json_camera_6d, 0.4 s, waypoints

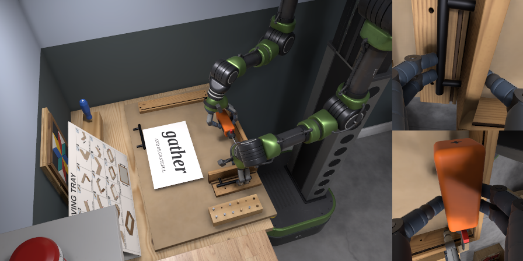R 113 -28 1297, 35 64 68, 89 -45 -4, 35, tips 0 -22 142, 12 29 148, -12 30 147. L 156 162 1227, 2 65 76, -30 -72 62, 45, tips 0 30 145, 12 -32 146, -12 -32 146. Base. Camera 1951, -3 -64 -77
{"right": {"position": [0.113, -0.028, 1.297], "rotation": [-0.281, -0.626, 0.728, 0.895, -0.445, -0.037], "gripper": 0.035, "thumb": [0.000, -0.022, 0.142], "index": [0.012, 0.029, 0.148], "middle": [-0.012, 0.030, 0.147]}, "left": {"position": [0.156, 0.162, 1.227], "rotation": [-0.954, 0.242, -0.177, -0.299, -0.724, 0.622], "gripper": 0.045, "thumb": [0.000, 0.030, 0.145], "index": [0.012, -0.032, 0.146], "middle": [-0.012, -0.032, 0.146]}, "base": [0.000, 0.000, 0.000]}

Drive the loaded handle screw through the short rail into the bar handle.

{"right": {"position": [0.113, -0.033, 1.292], "rotation": [-0.281, -0.626, 0.728, 0.893, -0.448, -0.041], "gripper": 0.020, "thumb": [0.000, 0.011, 0.124], "index": [0.012, -0.004, 0.135], "middle": [-0.012, -0.003, 0.135]}, "left": {"position": [0.157, 0.164, 1.232], "rotation": [-0.953, 0.247, -0.177, -0.303, -0.728, 0.615], "gripper": 0.030, "thumb": [0.000, 0.004, 0.136], "index": [0.012, -0.005, 0.138], "middle": [-0.012, -0.006, 0.138]}, "base": [0.000, 0.000, 0.000]}
